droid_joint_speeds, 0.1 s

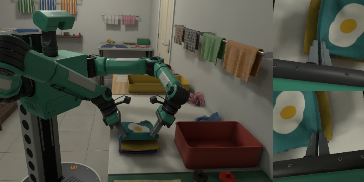R joints 125 22 -127 120 -99 39 62, 535 -11 88, 36 30 -88, 64 -77 0, 4. L joints 96 24 -99 72 -55 87 -95, 635 71 89, -36 -30 -88, -63 77 0, 4. Torso joints 504. Base. Camera 1054 -715 610, -52 78 -34, 83 56 3

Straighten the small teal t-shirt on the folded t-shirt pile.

[-0.02, 0.08, -0.04, -0.01, 0.01, -0.01, -0.11, 0.96, -0.03, -0.13, 0.01, -0.19, -0.01, 0.02, -0.05, 0.97, 0.000, 0.000, 0.000, 0.00]
